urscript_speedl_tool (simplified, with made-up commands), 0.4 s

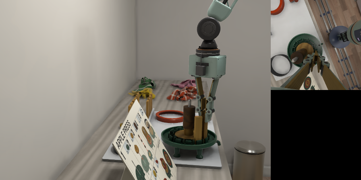R 272 385 1220, 0 100 0, 77 0 -64, 11. Base. Camera 558, 0 22 97, 100 1 0

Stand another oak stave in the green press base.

speedl(in_tool([0.000, 0.000, -0.002, 0.00, 0.00, 0.00]), a=5)
rq_move(223)
set_base([0.000, 0.000, 0.000])
